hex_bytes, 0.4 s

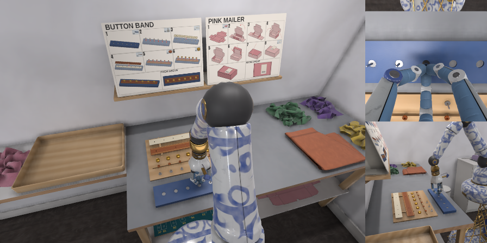R 75 713 409, 5 98 -19, -96 10 26, 0, tips 0 -8 146, 6 4 146, -7 4 146. Base. Head -15 41. Camera 768, 0 66 75, 100 0 0

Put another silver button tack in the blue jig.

7F58028A1800800800FFF80080F7FD800800800800800800800800800800800
